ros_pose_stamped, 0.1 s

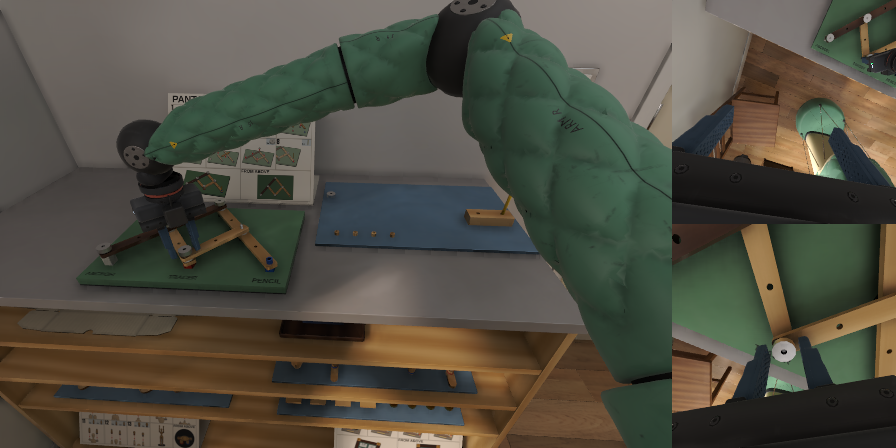R 672 242 68, 0 0 -100, 52 -86 0, 34. L 548 542 485, 0 0 -100, 0 -100 0, 110. Base. Head -6 34. Camera 149 -3 466, 82 -10 -57, -11 -99 1
right_pose: {position: {x: 0.6723, y: 0.2422, z: 0.0684}, orientation: {x: 0.964, y: 0.267, z: -0.002, w: 0.002}}
right_gripper: {position: 0.0342}
left_pose: {position: {x: 0.5479, y: 0.5425, z: 0.4851}, orientation: {x: 1.000, y: 0.000, z: -0.001, w: 0.000}}
left_gripper: {position: 0.1100}
base: {forward: 0.0000, left: 0.0000, turn_left: 0.000}
head: {pan: -0.112, tilt: 0.594}

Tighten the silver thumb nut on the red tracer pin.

right_pose: {position: {x: 0.6724, y: 0.2421, z: 0.0677}, orientation: {x: 0.870, y: 0.493, z: -0.002, w: 0.002}}
left_pose: {position: {x: 0.5482, y: 0.5424, z: 0.4851}, orientation: {x: 1.000, y: 0.000, z: -0.001, w: 0.001}}
